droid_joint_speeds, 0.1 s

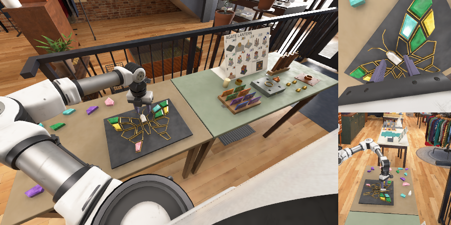R joints -45 107 97 112 77 78 -33, 693 -83 73, 0 1 -100, -52 -85 0, 49. Torso joints 626. Base. Camera 241 -32 574, 59 -26 -76, -40 -92 0

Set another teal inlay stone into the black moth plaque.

[0.01, 0.00, 0.00, 0.00, 0.00, 0.00, -0.01, 0.56, 0.000, 0.053, 0.174, 0.01]
